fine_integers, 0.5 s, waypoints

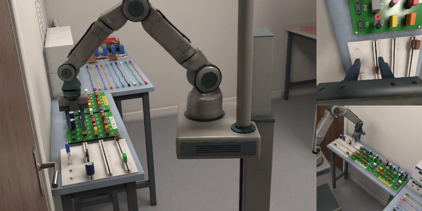R 569 88 116, 1 0 -100, -95 -31 -1, 42. Base. Camera 104 1454 725, 9 -93 -36, -100 -7 -6
56886,8765,11637,-25420,18389,-91,4232,0,0,0

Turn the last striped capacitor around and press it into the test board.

48740,26511,10668,-25503,18273,-93,4232,-11,4,-2
